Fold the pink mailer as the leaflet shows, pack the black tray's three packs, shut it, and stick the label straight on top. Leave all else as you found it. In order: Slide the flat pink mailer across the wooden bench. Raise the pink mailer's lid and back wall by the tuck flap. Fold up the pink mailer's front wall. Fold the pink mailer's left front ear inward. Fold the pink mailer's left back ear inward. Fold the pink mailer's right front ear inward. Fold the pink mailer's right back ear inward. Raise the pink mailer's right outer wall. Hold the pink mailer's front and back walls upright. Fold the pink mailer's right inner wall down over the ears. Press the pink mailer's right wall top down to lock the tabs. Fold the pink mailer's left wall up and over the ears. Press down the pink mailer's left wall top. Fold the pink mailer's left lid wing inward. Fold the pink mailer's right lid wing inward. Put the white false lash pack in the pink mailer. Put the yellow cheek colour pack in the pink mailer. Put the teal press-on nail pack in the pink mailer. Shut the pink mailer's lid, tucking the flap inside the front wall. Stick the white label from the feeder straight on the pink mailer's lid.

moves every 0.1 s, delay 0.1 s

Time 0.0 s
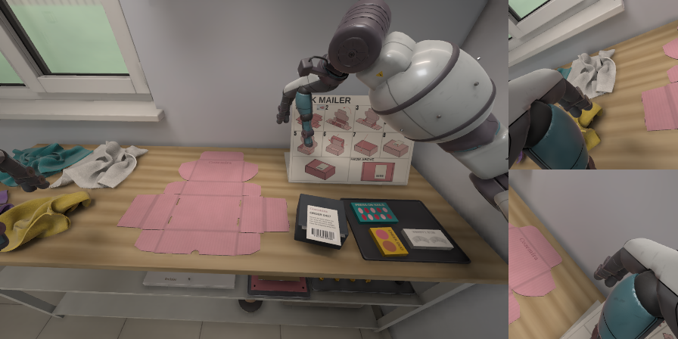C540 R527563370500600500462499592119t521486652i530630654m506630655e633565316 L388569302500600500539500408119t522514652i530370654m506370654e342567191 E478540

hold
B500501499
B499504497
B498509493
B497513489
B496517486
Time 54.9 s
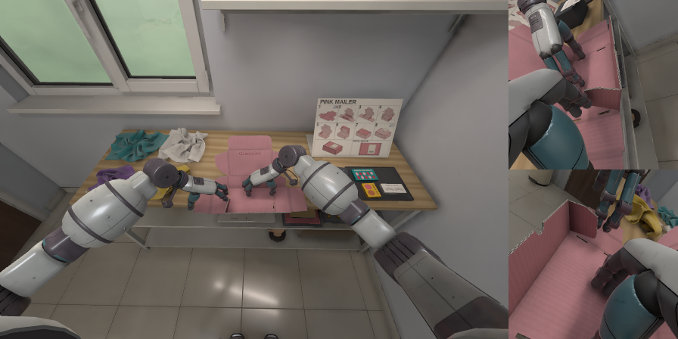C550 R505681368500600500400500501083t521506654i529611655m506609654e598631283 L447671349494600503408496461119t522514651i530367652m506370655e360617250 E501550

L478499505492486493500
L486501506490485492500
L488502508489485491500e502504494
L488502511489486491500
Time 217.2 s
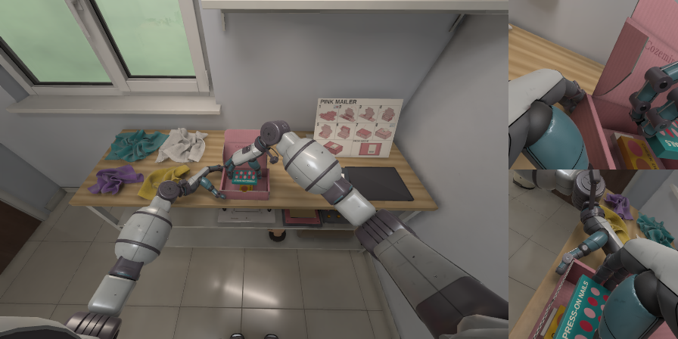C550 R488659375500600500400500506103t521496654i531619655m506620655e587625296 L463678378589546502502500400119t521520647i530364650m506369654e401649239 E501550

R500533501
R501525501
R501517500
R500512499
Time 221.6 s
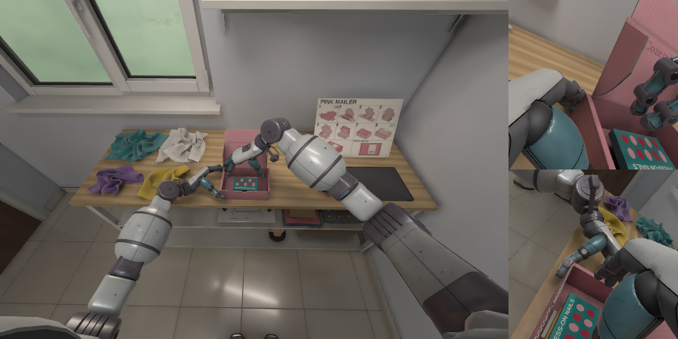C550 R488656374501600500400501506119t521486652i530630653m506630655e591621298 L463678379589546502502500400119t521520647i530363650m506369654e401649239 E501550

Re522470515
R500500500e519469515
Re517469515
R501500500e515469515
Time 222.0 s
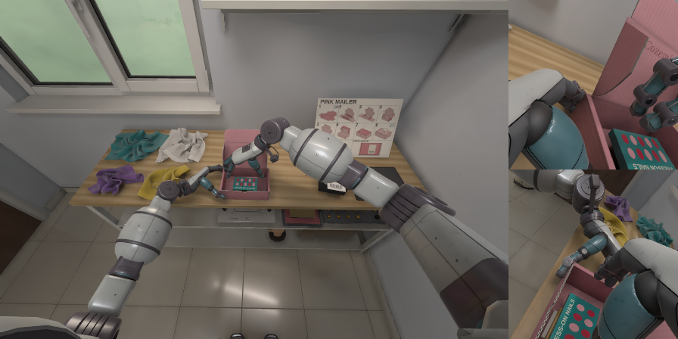C550 R488656374501600500400501506119t521486652i530630653m506630655e600608305 L463678378589546502502500400119t521520647i530363650m506369654e401649239 E501550

Re513468514
Re511468514
Re509467514
Re507468514
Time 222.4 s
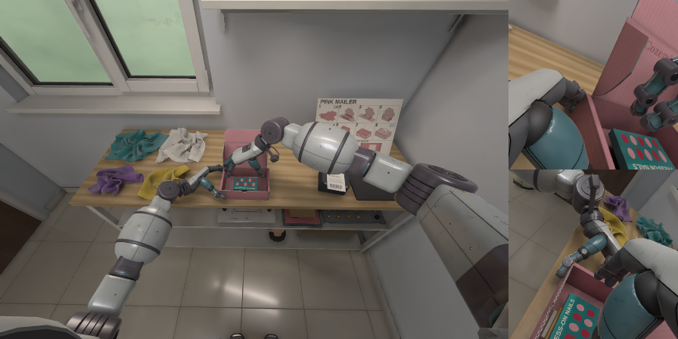C550 R488656374501600500400501506119t521486652i530630653m506630655e605595311 L463678378589546502502500400119t521520647i530363650m506369654e401649239 E501550

Re505467514
R500500500e503472511
R501500500e502484506
Re501495502
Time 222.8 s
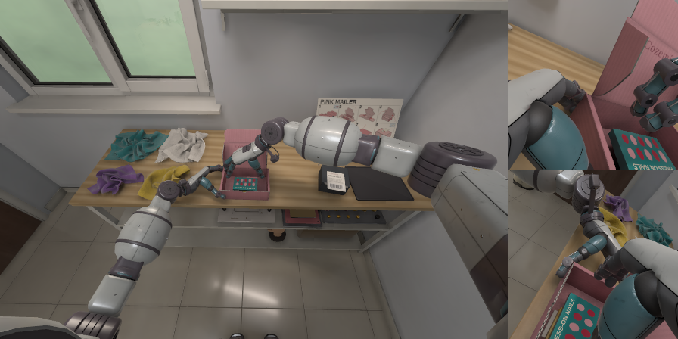C550 R488656374501600500400501506119t521486652i530630653m506630655e607582317 L463678378589546502502500400119t521520647i530363650m506369654e401649239 E501550

hold
hold
R501490500500508500500t500501500i500497501m500499499
R502481499500516500500t500504501i500493501m500496499
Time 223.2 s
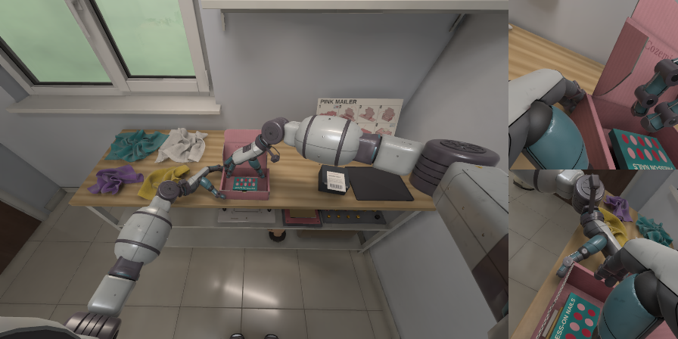C550 R488655374500600500400500507119t521486652i530630653m506630655e607580317 L463678378589547502502500400119t521520647i530363650m506369654e401649238 E501550

R503475498500519500500t500507502i500490501m500493500
R503476498500519501500t500509501i500490500m500491500
R503476500501520501500t500511501i500491500m500489501
R503476501500520500500t500511500i500490500m500489500 Lt499492502
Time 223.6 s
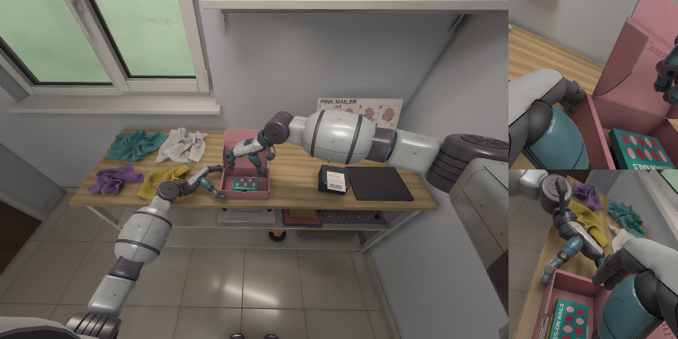C550 R489645374500600500406500534104t521495654i530617655m506621654e613575316 L463678378589546502502500400119t521520647i530363650m506369654e401649239 E501550

R503476503500520500500t500510500i500490500m500489500e508490498
R503475505500520501500t500510500i500489500m500489500e506491499
R503475507500520501500t500510500i500490500m500489500e504493499
R504475509499519501500t500509500i500489500m500489500
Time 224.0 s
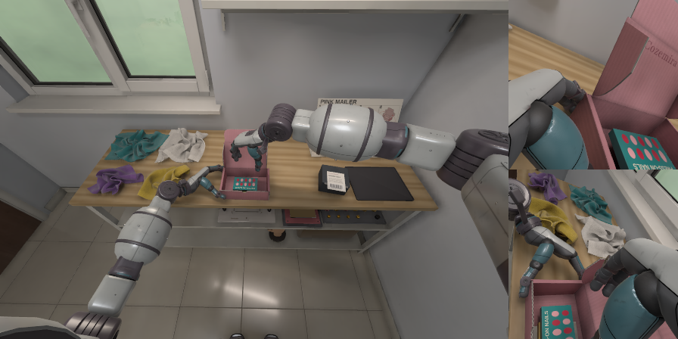C550 R491635375499600500420499560077t521508654i530604655m506607655e617571315 L463678378589546502502500400119t521520647i530363650m506369654e401649238 E501550

R504474512499519502500t500509500i500489500m500489500
R505476514500520502500t500509500i500489500m500489500
R505475516500520501500t500509500i500489500m500489500
R504474517499520501500t500509500i500494500m500490500
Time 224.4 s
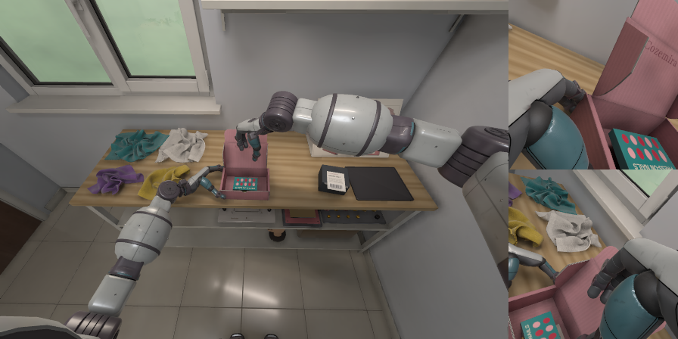C550 R492625380496600499441498580051t521519654i529590655m506593655e617570315 L463678379589546502502500400119t521520647i530363650m506369654e401649239 E501550

R504474517499519502500t500510500i500495500m500495500e493490508
R504476519499519502500t500501500i500498500m500499500
R505480523498519501500t500504499i500495499m500497499
R504485528496519500500i500499500m500498500
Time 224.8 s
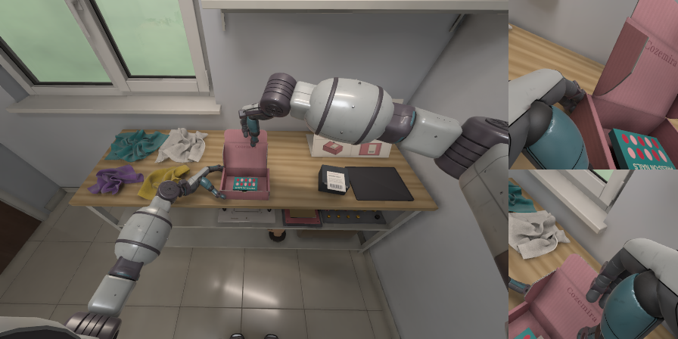C550 R494614388492600499465499594037t521527654i529584655m506586655e615567318 L463678378589547502502500400119t521520647i530363650m506369654e401649239 E501550

R504493536494518500500t500502500m500499500
R504501543492517499500t501506499i500497499m500499500e471493517
R505510549489516498500t500501500i500501500m500499500e464494519
R504511550489515499500i500501500m500499500e461495519
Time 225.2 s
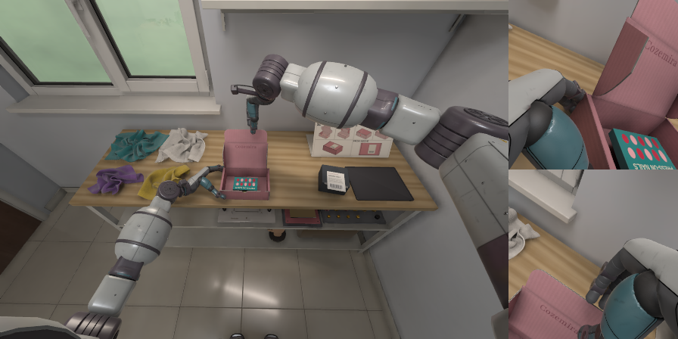C550 R496612403491599490491509599030t522532653i529581654m506584654e605565323 L463678379588547502502500400119t521520647i530363650m506369654e401649239 E501550

R502510532493509499500t500504500i500498500m500498500
Rt500500501i500501500m500500501
Rt500502500i500499500m500499500
R501500499501500500500t500499500i500502500m500501500
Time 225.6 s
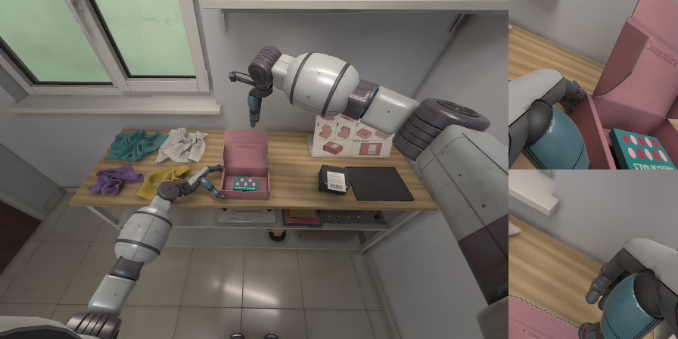C550 R496615414491598482502519598029t522533653i529582654m506583655e594563328 L463678378589547502502500400119t522520648i530363650m507369654e401649238 E501550

hold
R500503500t500501500i500499500m500498500
R499513494503500500500t500505500i500496500m500495500
R499525487505500500500m500495500
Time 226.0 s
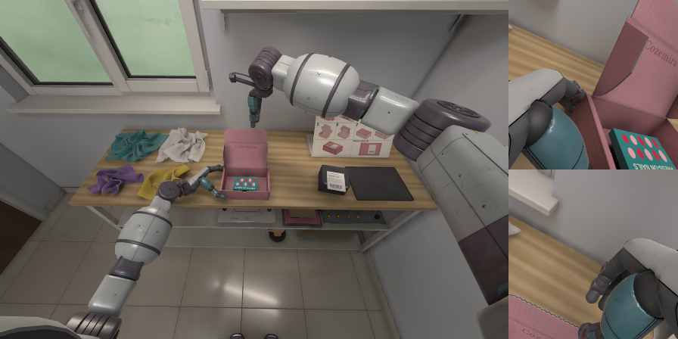C550 R497615414491598483502518598028t522533653i529582654m506582655e595564328 L463678378589546502502500400119t522520647i530363650m506369654e401649238 E501550

R499532482506499500500t500504500i500496500m500495500
R499529483506499500500t500504500i500496500m500495500
R499519489507500500500i500496500m500495500e510510493
R499507495508500500500t499504500i500496500m500494500
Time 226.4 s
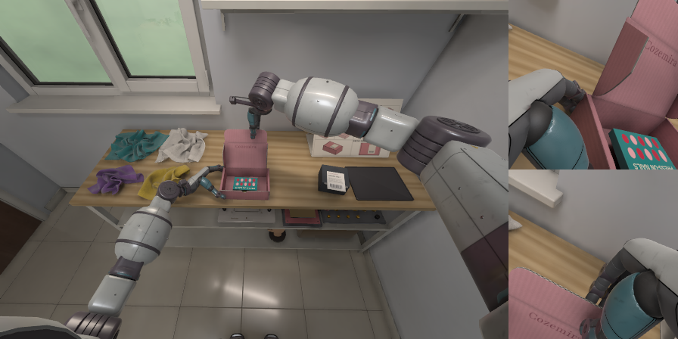C550 R496628408491599491501509600016t522539653i529576654m506575655e599571325 L463678378589547502502500400119t522520648i530363650m506369654e401649239 E501550

R500500498508500499500t499504500i500496500m500494500
R500500498507500500500t500504500i500496500m500494500
R500501498508500500500t500504500i500496500m500494499
R500501498509500500500t500504500i500496500
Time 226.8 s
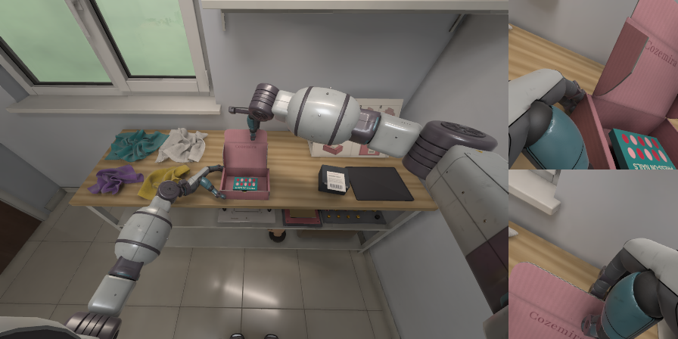C550 R496628407491600503502497600005t521544653i529572654m506568655e602572323 L463678378589546502502500400119t522520648i530363650m506369654e401649238 E501550

R499502498512500500500t500504500i500495500m500499500 Lt497492502
R500503500516500499500t500499500i500495500
R500504500519500499500t500502500i501500500e507513491
R500506501519500500500t501512496i500494497m500495498e506515491
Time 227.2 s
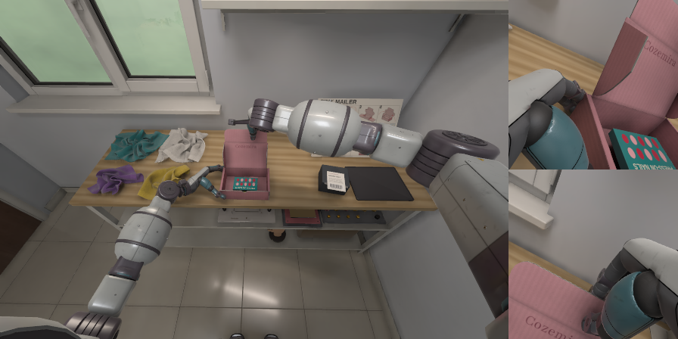C550 R496628408492597522501478598003t521544654i529569655m506567655e605576320 L463678378589546502502500400119t521520648i530363650m506369654e401649239 E501550

R500507501519500500500t503523492i500486494m500493496e505518490
R500508500520500499500t503529488i499481492m501490495e503521489
R499508499520500499500e502523489
R499510498520500500500e501525488
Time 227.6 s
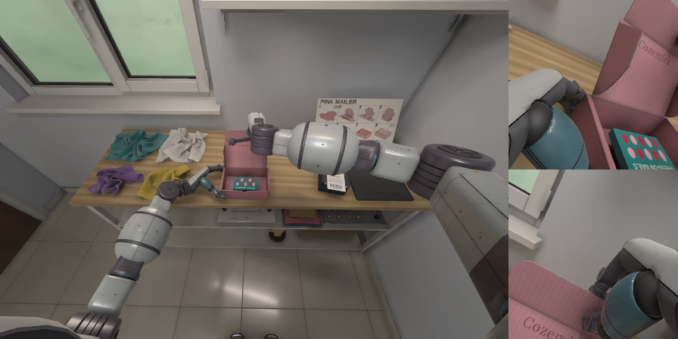C550 R496630409492588547501453588000t521547653i530567654m506566654e607583316 L463678379589546502502500400119t521520648i530363649m506369654e401649239 E501550

R500514496520500500500e499527487
R500518494519500499500e497527486
R499524492515500499500e496525488
R499527491510500500500e496522490
